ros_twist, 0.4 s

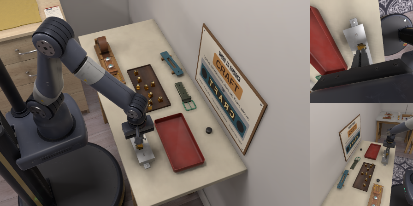R 337 -252 69, 1 0 -100, -100 8 -1, 4. Base. Camera 116 -862 1117, 27 56 -78, 90 -44 0

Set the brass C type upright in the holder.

twist: {linear: {x: -0.007, y: -0.002, z: 0.001}, angular: {x: 0.01, y: -0.13, z: -0.32}}
gripper: {position: 0.026}
cmd_vel: {linear: {x: 0.000, y: 0.000}, angular: {z: 0.000}}
